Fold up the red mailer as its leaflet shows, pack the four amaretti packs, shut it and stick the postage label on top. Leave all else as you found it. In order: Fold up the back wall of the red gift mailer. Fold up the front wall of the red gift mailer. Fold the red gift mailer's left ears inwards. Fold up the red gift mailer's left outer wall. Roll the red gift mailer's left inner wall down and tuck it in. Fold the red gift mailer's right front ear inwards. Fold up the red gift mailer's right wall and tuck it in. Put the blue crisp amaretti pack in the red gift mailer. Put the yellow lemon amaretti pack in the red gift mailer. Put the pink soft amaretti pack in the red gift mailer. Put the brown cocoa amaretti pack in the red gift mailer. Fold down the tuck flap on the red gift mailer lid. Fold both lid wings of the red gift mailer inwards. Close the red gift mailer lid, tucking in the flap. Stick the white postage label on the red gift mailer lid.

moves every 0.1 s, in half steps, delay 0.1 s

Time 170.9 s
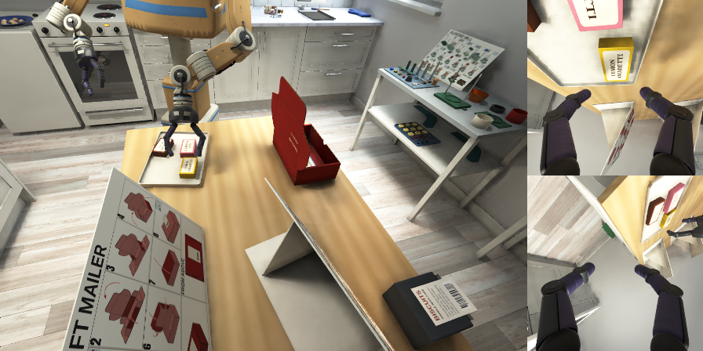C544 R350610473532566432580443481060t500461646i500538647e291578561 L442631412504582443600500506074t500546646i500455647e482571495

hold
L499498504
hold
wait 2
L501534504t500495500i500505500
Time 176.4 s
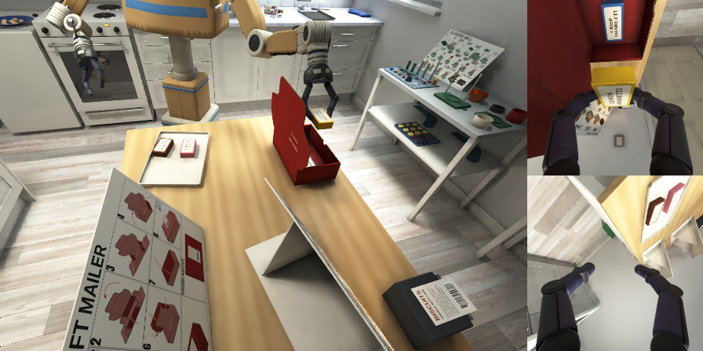C544 R350610473532567432580443481060t500461646i500538647e291578561 L550598423514582445597501526044t500530646i500470646e503572504

L494608503
L492608503
L492610503
L494600503
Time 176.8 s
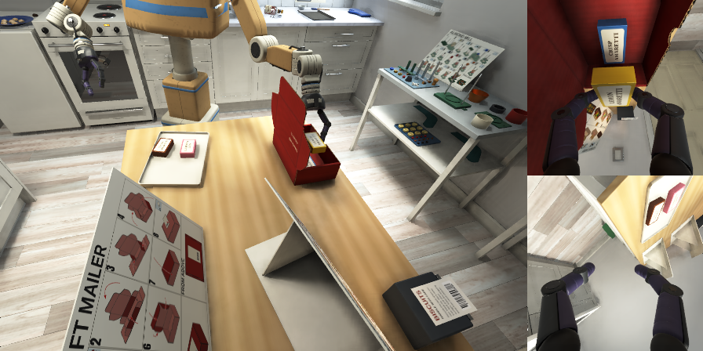C544 R350610473532567432580443481060t500461646i500538647e291578561 L550622423515582445596500527044t500530646i500470646e505578511

L495572505500498500500
L495542505
L495518505
hold
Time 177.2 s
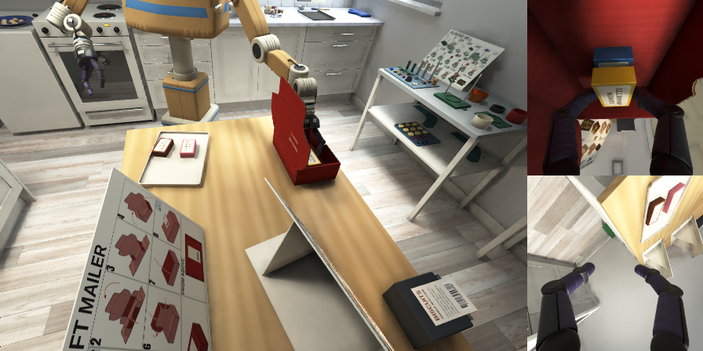C544 R350610473532567432580443481060t500461646i500538647e291578561 L550639423516582445596501528044t500530646i500470646e506577512

hold
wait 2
L496496503
L494494501
hold
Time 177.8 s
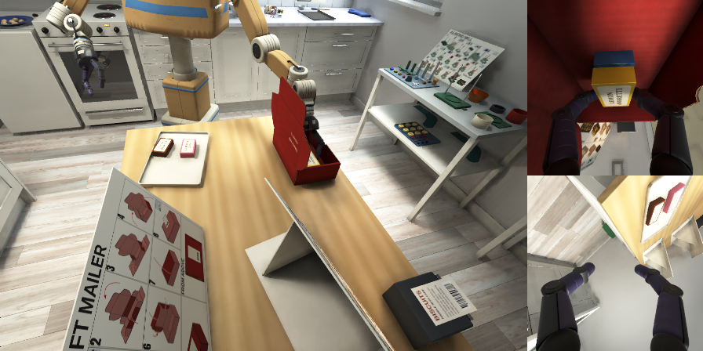C544 R350610473532567432580443481060t500461646i500538647e291578561 L549640423516582445596500528044t500530646i500470646e506577512

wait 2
Lt500492498i500512497
Lt500501500i500501500
Lt500502500i500498500
Lt500504500i500496500
Lt500509500i500490500
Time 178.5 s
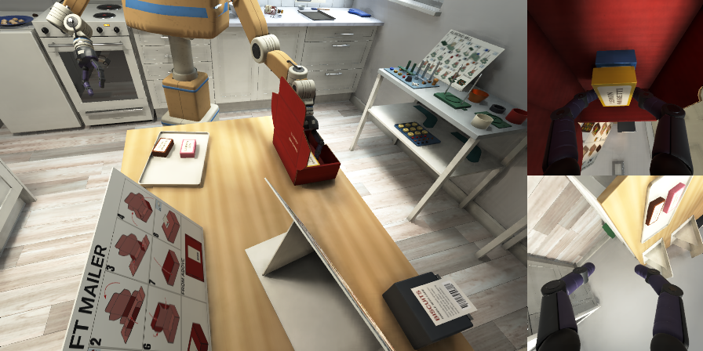C544 R350610473532567432580443481060t500461646i500538647e291578561 L549639423516582445596501528048t500532646i500468646e506577512

Lt500514500i500486500
Lt500510500i500490500
hold
hold
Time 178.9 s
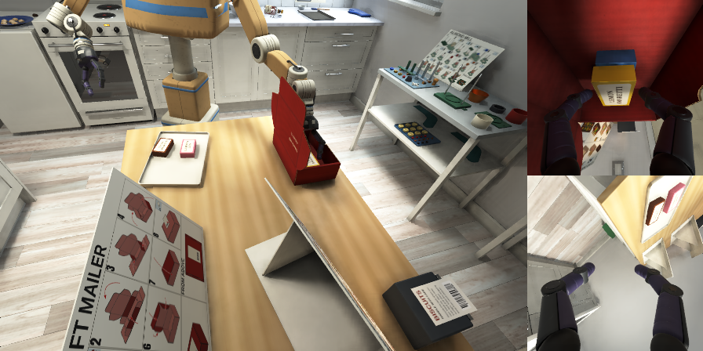C544 R350610473532567432580443481060t500461646i500538647e291578561 L549639423516582445596500528072t500545646i500456647e506577512

hold
Le489500494
Le474504486
Le463504479
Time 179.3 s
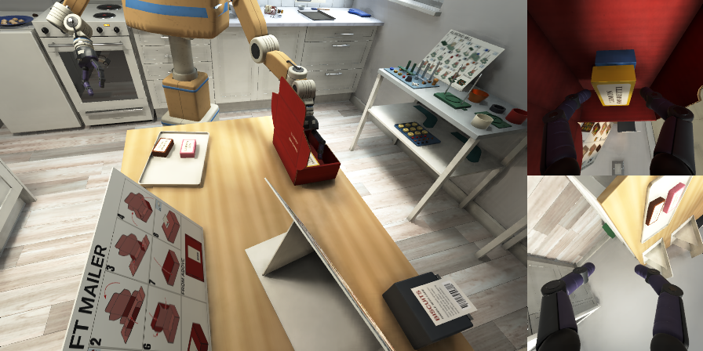C544 R350610473532567432580443481060t500461646i500538647e291578561 L549639423516582445596501528074t500546646i500455646e505578512

L498496502e462500475
Le463494471
Le467488470
Le471482468
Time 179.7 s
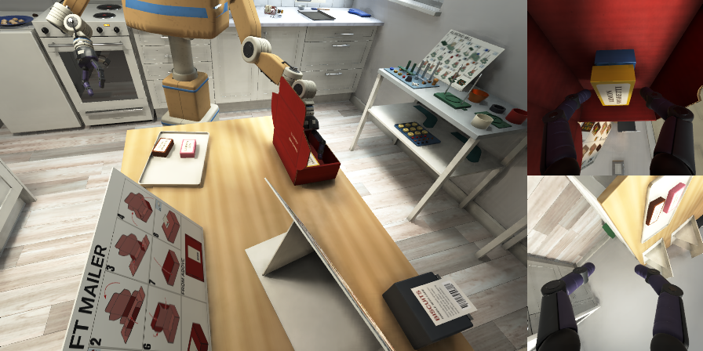C544 R350610473532567432580443481060t500461646i500538647e291578561 L549639423515582444596501528074t500546646i500455646e497578507

Le477478469
L497492505
L497486505
L499458508
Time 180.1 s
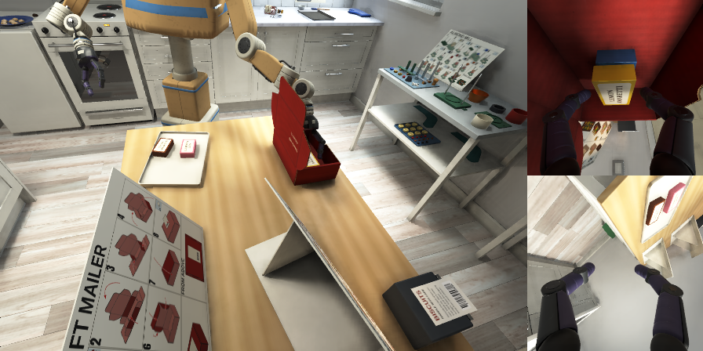C544 R350610473532567432580443481060t500461646i500538647e291578561 L549639423515582445596501528074t500546646i500455646e492575502

L498422514502500500500
L488420540504502499500e467520511
L476442572504502499500e462536530
L469464593504504501500
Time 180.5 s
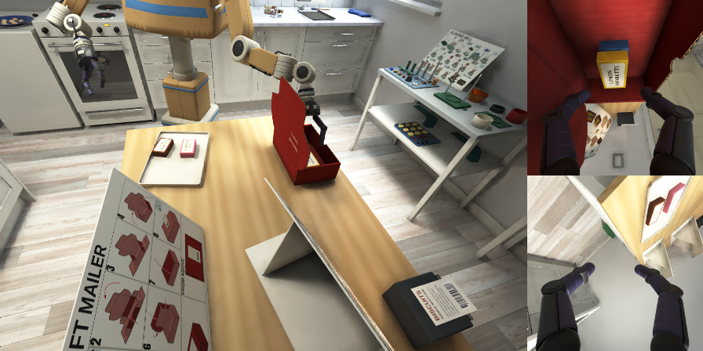C544 R350610473532567432580443481060t500461646i500538647e291578561 L547626429516583446596500528074t500546646i500455646e487578503

L470482599506504501500
L471492603508504501500
L469496604508504503500
L469500606508504503500
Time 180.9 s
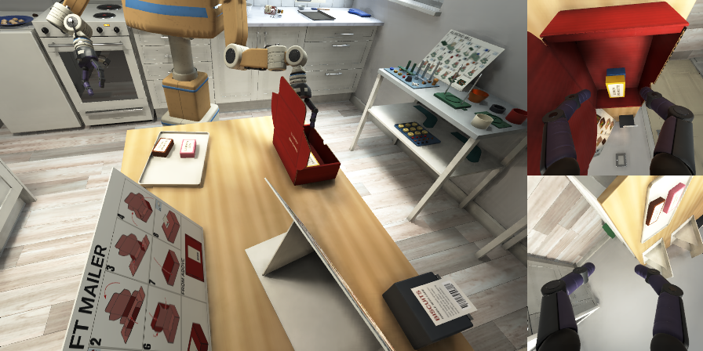C544 R350610473532567432580443481060t500461646i500538647e291578561 L541622450514585449597499525074t500546646i500455646e479588515

L471502603507504503500
L466504600507504503500
L458504597508504503500e469522565
L444504589510504502500e467522576
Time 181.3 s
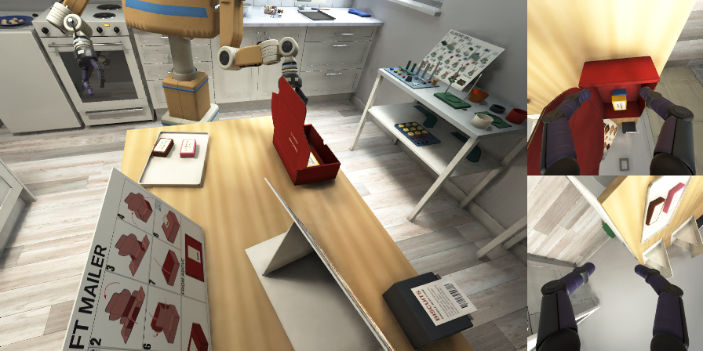C544 R350610473532567432580443481060t500461646i500538647e291578561 L533623472512587452597499523074t500546646i500455646e471594527

L430504575510504502500e461516580
L413504555510506502500e462512588
L403504530510506502500e475506593
L401504502508504503500e505504590
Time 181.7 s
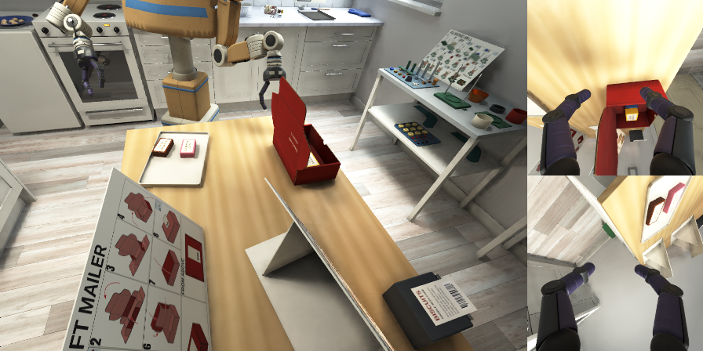C544 R350610473532567432580443481060t500461646i500538647e291578561 L517624486510590458598498520074t500546646i500455646e463598544

L400504482508504503500
L400504468507506505500
L404502455505506505500
L403502446505504503500
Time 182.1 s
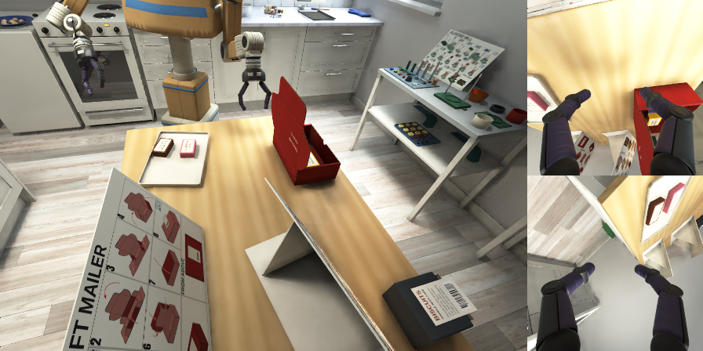C544 R350610473532566432580443481060t500461646i500538647e291578561 L496625482508593464599498517074t500546646i500455646e468598560

L407502443505504503500
L410500440505504503500
L414500438505504503500
L414500436503504504500
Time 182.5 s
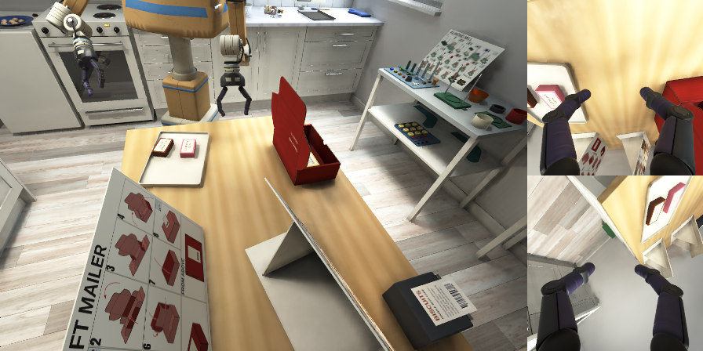C544 R350610473532566432580443481060t500461646i500538647e291578561 L476626469507594468599498515074t500546646i500455646e479599551

L416500438503504506500
L416500440505504503500
L414500438505504503500
L414502436505504503500
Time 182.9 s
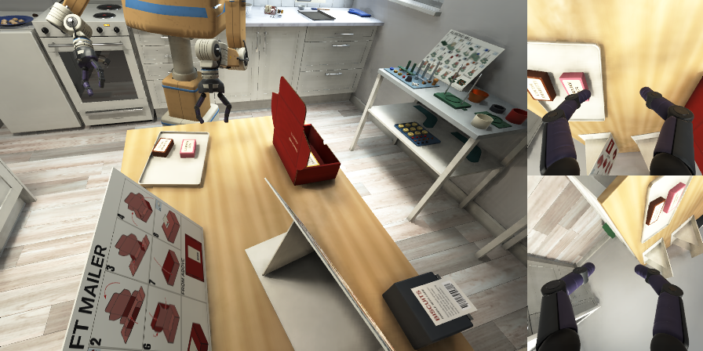C544 R350610473532567432580443481060t500461646i500538647e291578561 L458626455505596471599499513074t500546646i500455646e476597534

L416504438503504504500
L423514443502504502500
L432528449502502502500
L455526466
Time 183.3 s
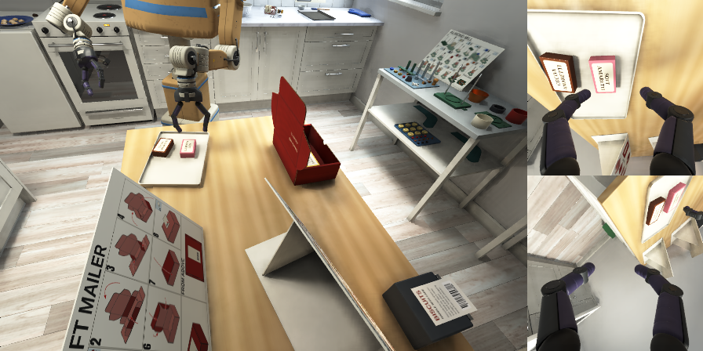C544 R349610473532567432580443481060t500461646i500538647e291578561 L440629442504597474599499511074t500546646i500455646e468590518

L482510488
hold
hold
L502500502
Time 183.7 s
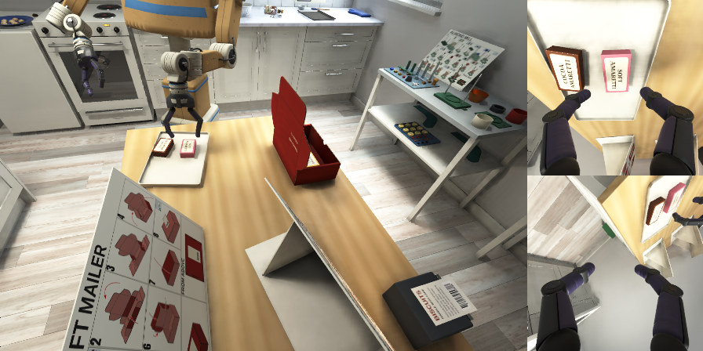C544 R349610473532566432580443481060t500461646i500538647e291578561 L436632439503597474599500511074t500546646i500455646e465587514

hold
hold
hold
hold
Le498492486
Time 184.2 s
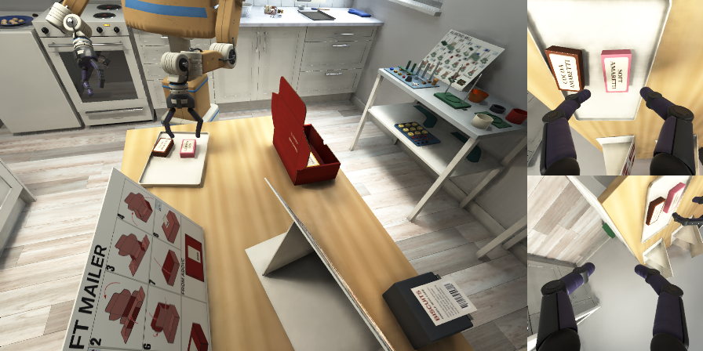C544 R349610473532566432580443481060t500461646i500538647e291578561 L436632438503597474599500510074t500546646i500455646e465587514

hold
Le497486480
Le498482476
Le498480476
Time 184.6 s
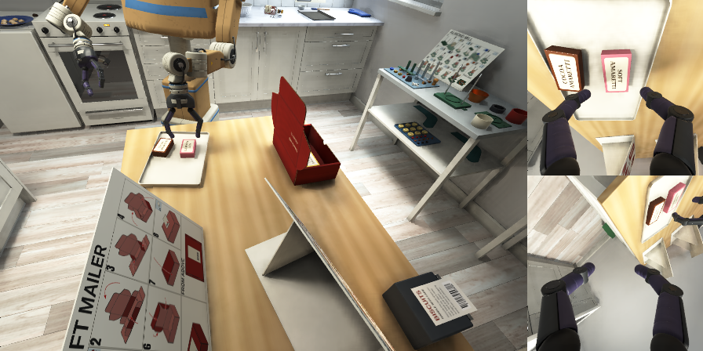C544 R349610473532566432580443481060t500461646i500538647e291578561 L436632438503596473599500511074t500546646i500455646e465586512

Le500478472
Le502476469
Le505474467
Le509470466
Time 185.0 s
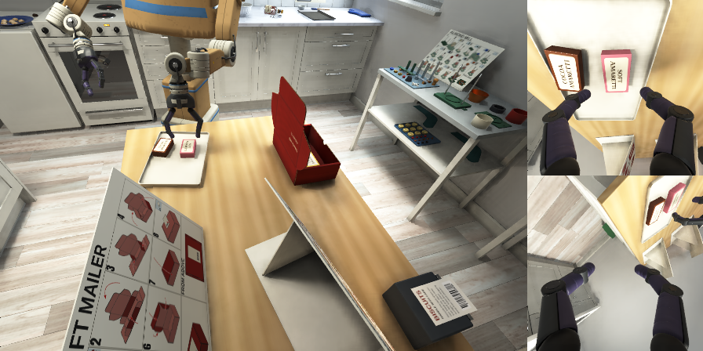C544 R349610473532566432580443481060t500461646i500538647e291578561 L436632438503596473599500511074t500546646i500455646e465583507

L502496502e513466464
L500496502502502502500e517464461
Le520462461
Le521462465
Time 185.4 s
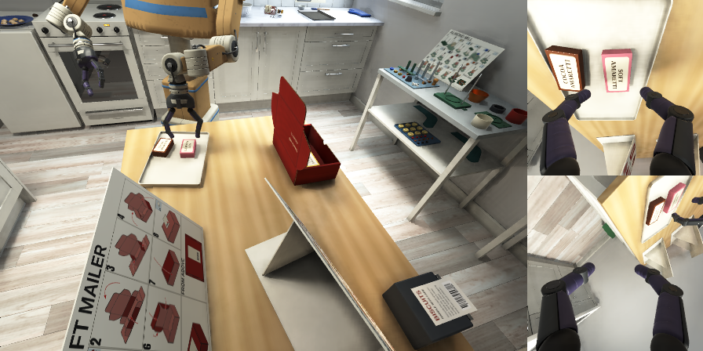C544 R349610473532567432580443481060t500461646i500538647e291578561 L436632438503596473600500510074t500546646i500455646e468577500

Le521462467
Le522460469
Le520458471
Lt500497500i500503500e516460473
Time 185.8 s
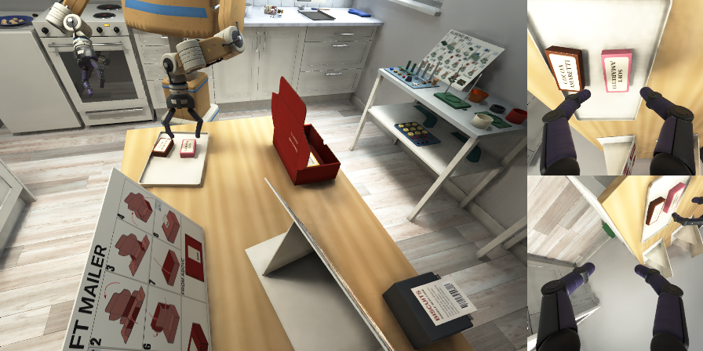C544 R349610473532566432580443481060t500461646i500538647e291578561 L436632438503596474600500510074t500546646i500455646e473569493

L503522506t500494500i500505500e514476484
L505556507i500505500
L505564505t500495500i500505500
L501550504t500495500i500505500
